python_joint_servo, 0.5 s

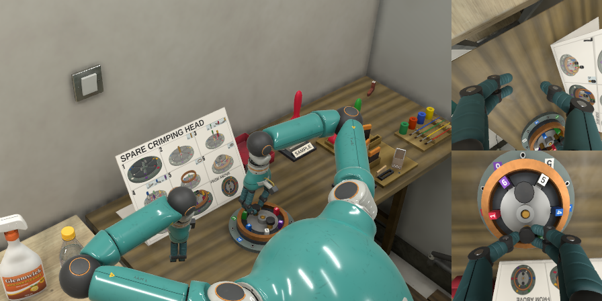R joints 98 81 -55 133 99 -94 -6, 386 -208 870, 0 0 -100, 12 99 0, 16, tips 0 -19 144, 12 15 146, -12 14 145. L joints 113 63 -64 133 -95 88 58, 424 81 898, 27 -12 -95, 75 -59 29, 45, tips 0 31 145, 12 -31 146, -12 -31 146. Torso joints 359. Base. Camera -466 862 2172, 53 -58 -63, -73 -69 2
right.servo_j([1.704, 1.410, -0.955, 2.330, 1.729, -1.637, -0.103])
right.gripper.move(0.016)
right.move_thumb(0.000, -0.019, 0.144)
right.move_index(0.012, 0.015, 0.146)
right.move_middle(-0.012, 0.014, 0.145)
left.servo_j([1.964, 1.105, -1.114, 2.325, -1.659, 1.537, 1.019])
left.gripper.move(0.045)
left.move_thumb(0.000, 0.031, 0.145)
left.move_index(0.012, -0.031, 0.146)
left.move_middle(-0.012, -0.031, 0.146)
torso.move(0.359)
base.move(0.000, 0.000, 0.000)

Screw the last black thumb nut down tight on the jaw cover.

right.servo_j([1.712, 1.415, -0.964, 2.333, 1.732, -1.631, 0.551])
right.gripper.move(0.001)
right.move_thumb(0.000, 0.010, 0.130)
right.move_index(0.012, -0.007, 0.136)
right.move_middle(-0.012, -0.008, 0.135)
left.gripper.move(0.046)
left.move_thumb(0.000, 0.032, 0.145)
left.move_index(0.012, -0.032, 0.146)
